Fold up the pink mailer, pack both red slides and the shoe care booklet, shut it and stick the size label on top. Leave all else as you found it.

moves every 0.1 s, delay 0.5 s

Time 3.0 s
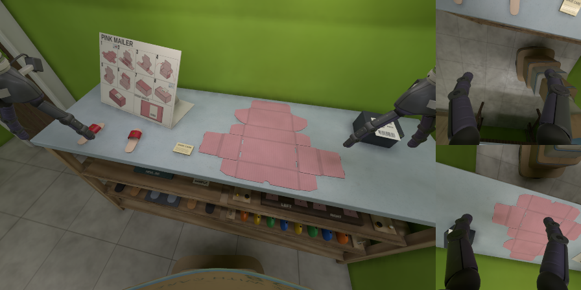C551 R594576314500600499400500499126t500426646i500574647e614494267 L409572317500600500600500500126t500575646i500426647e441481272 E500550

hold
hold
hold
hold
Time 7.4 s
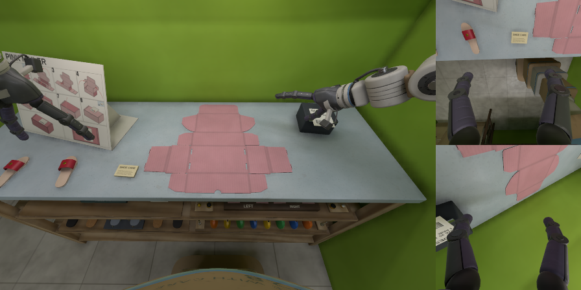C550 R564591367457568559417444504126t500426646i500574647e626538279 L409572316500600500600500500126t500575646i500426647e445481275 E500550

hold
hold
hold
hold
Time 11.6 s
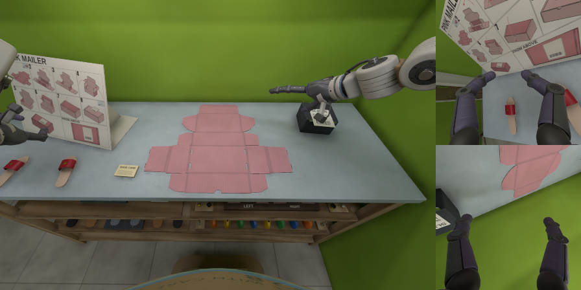C550 R561588370460568561414450500126t500426646i500574647e622532283 L357593347469553579574565485046t500531646i500469647e423524302 E500550

Le504550485
Le502547482
L499497497e501541481
Le502535480
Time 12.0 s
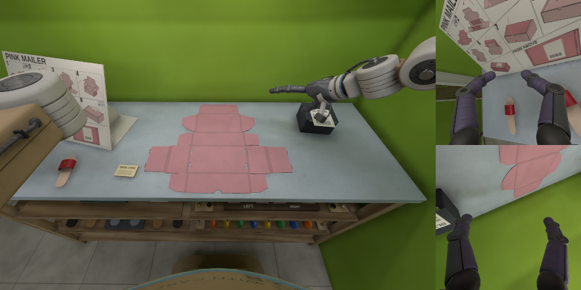C550 R561588369460568561414450500126t500426646i500574647e622532283 L357593348469554578575565485046t500531646i500469647e432546303 E500550

Le503528482
Le505522485
Le506517487
Le506512490
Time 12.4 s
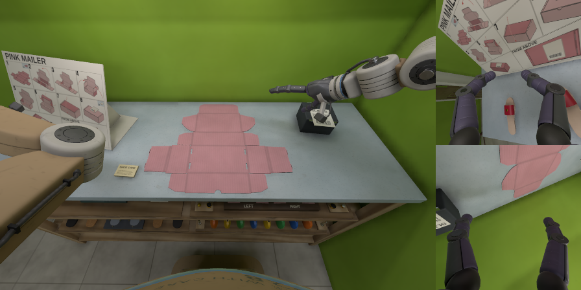C550 R561587369460568561414450500126t500426646i500574647e622532283 L358593348469554578575564485046t500531646i500469647e433568297 E500550

L500497498
hold
hold
hold
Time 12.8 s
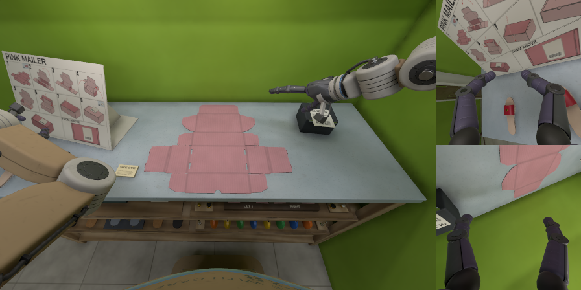C550 R561588370460568561414450500126t500426646i500574647e622532283 L358594348469554578575564485046t500531646i500469647e433583288 E500550

hold
R498501500t500508500i500492500 L512499498
R497503503t500512500i500488500 L526499497e514516484
R496505505t500511500i500489500 L538500497e514525473
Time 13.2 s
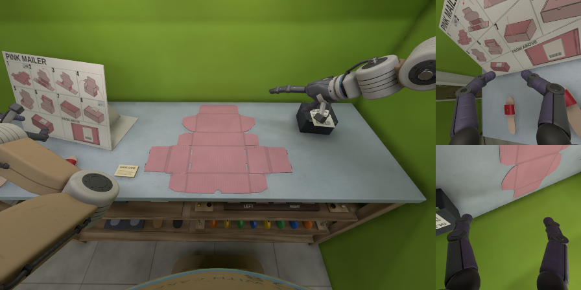C550 R561588370460568561414450500126t500426646i500574647e622532283 L358594348469554579575565485046t500531646i500469647e434586285 E500550

R495507506501500500500t500509499i500490499 L546500497500501501500e506531463
R494508506t500506500i500489500 L548499497498505505500
R494508506t500505500i500489500 L549498497496510509500
R493507506t500506500i500488500 L550499497494516513500
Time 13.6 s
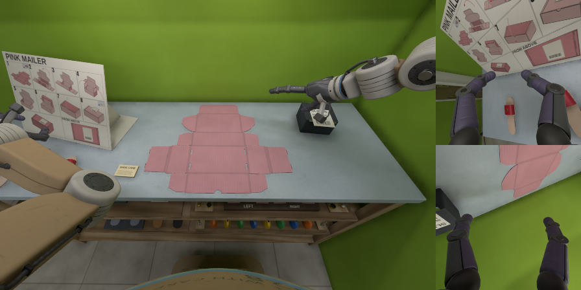C550 R560588370460568561414450500126t500427646i500572647e622532283 L360593347469553579575565486046t500531646i500469647e436587284 E500550

R493507507t500507500i500489500 L552500497491521517500
R494507507t500508500i500489500 L552499497490524519500
R493508507t500508500i500488500 L552499495491525521500
R494508506t500508500i500488500 L552498496492525520500
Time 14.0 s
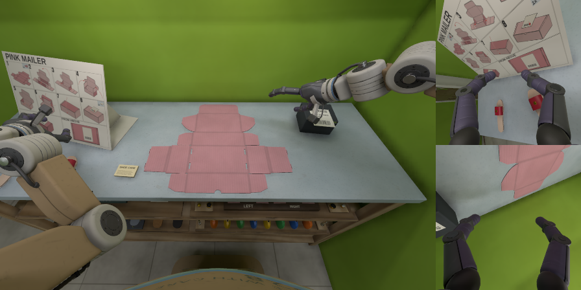C550 R558592373460568561414450499099t500441646i500557647e619534286 L378594347469553579572567483046t500531646i500469647e435600268 E500550

R494508506t500508500i500488500 L554499496492525520500
R495508506t500508500i500488500 L553500499493525520500
R494508506t500510500i500488500 L552502503495526521500
R495508506t500512500i500494500 L550504508496525520500
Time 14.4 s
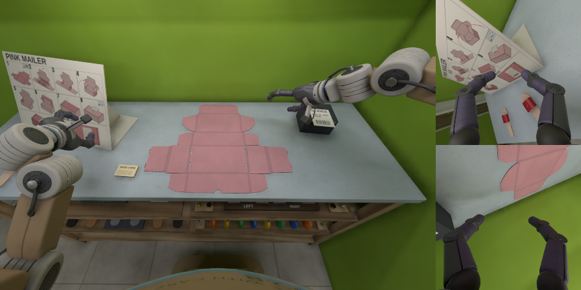C550 R556595376460568561414450499078t500449646i500543647e616536289 L399595346477556579547578458046t500531646i500469647e406603253 E500550

R494508506t500512500i500495500 L549506513496526520500
R494508505t500512500 L546508516496526519500
R494508505t500506498i500488496 L546510517497525519500
R495508505501501499500t500504500i500499500 L545510518499525520500
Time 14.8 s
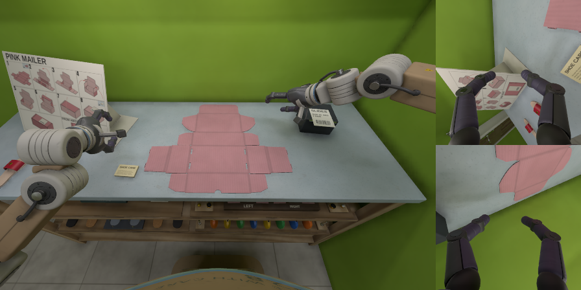C550 R553599379460568561414450499054t500459646i500530647e612539292 L421596345486560579505580440046t500531646i500469647e394596256 E500550

R494509504t500507498i500490497 L545510518500526520500
R494509504t500515495i500483493 L545511518500526519500
R494509504t500500501i500504501 L545511519501526519500
R494509504t500495502 L543512519502526519500
